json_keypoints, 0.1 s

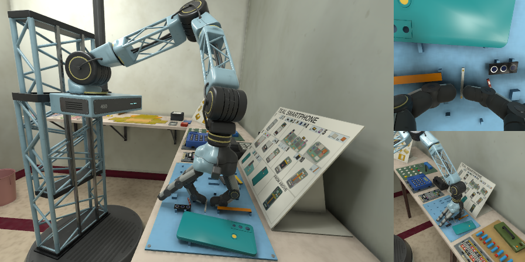R 667 -233 5, -8 -1 -100, -99 -13 8, 9, tips 0 -17 158, 30 125 157, 0 15 160, -30 118 163. Camera 740 -684 314, -25 94 -22, 96 27 6
{"arm": {"points": [675.9, -231.8, 124.9, 680.9, -230.8, 4.1, 652.3, -234.5, 6.4], "thumb": [0.0, -17.0, 157.7], "index": [30.3, 124.6, 156.8], "middle": [0.0, 15.2, 159.8], "ring": [-30.3, 117.6, 163.1]}}

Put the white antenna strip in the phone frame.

{"arm": {"points": [679.2, -231.3, 124.7, 684.2, -230.3, 4.0, 655.5, -233.9, 6.2], "thumb": [0.0, -17.0, 157.8], "index": [30.3, 124.7, 157.0], "middle": [0.0, 14.7, 159.7], "ring": [-30.3, 124.2, 156.6]}}
